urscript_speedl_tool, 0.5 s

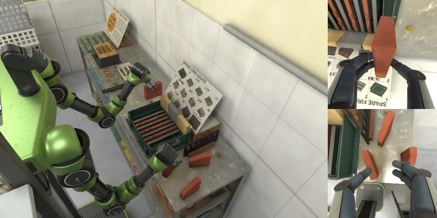R 62 1050 677, 38 89 24, 60 -5 -80, 44, tips 0 -31 145, 12 30 146, -12 30 146. L -65 986 1184, 44 88 17, -45 5 89, 24, tips 0 21 145, 12 -20 146, -12 -20 146. Base. Camera 1247, 1 71 70, 100 -1 0

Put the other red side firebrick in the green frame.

speedl(in_tool([-0.018, -0.065, 0.088, 0.12, 0.04, -0.28]), a=5) # right
rq_move(166) # right
set_thumb([0.000, 0.000, 0.000]) # right
set_index([0.000, 0.000, 0.000]) # right
set_middle([0.000, 0.000, 0.000]) # right
speedl(in_tool([0.000, 0.000, 0.000, 0.00, 0.00, 0.00]), a=5) # left
rq_move(236) # left
set_thumb([0.000, 0.000, 0.000]) # left
set_index([0.000, 0.000, 0.000]) # left
set_middle([0.000, 0.000, 0.000]) # left
set_base([0.000, 0.000, 0.000])
